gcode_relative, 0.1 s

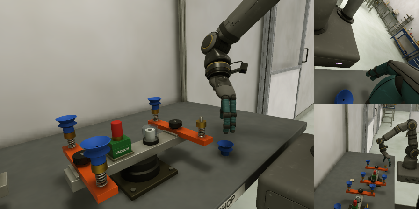R 286 107 90, 0 0 -100, -66 75 0, 81, tips 13 -10 103, 18 87 105, 3 89 105. Base. Camera 58 506 247, 76 -61 -23, -63 -77 -6

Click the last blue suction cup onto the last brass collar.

G91 G1 X-0.7 Y-0.1 Z-3.4 A0.0 B0.1 C0.2 S80.6
